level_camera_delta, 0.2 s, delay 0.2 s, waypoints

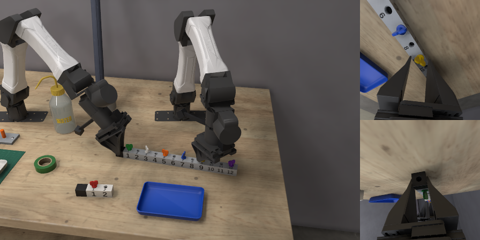R -186 690 834, 60 79 -14, 22 0 98, 25. L 77 665 777, 0 100 -1, 81 0 58, 32. Camera 710, 1 57 82, 100 -1 0

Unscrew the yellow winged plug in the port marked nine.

R499500500501500501490 L497500500500604499500
